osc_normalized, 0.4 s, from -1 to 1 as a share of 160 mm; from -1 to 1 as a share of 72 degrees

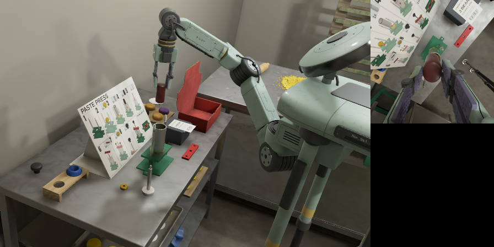R 719 106 1143, 1 0 -100, -59 -81 -1, 35. Base. Camera -149 1056 1654, 54 -70 -46, -74 -66 13

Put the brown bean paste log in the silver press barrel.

[0.000, 0.000, 0.000, 0.000, 0.000, 0.000, 0.43, -0.111, 0.130, 0.000]
